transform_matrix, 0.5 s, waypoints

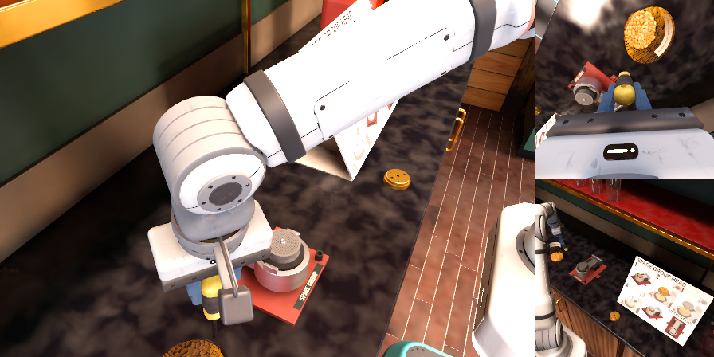R 498 415 1097, 13 -11 -98, 63 78 -1, 31. Base. Camera 319 640 1506, 34 -68 -65, -88 -47 2
matrix: -0.768 0.627 0.133 0.498 0.616 0.779 -0.114 0.415 -0.175 -0.006 -0.985 1.097; gripper: 0.031
base: 0.000 0.000 0.000

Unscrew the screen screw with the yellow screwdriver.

matrix: -0.885 0.455 0.095 0.498 0.450 0.890 -0.071 0.362 -0.117 -0.020 -0.993 1.192; gripper: 0.000
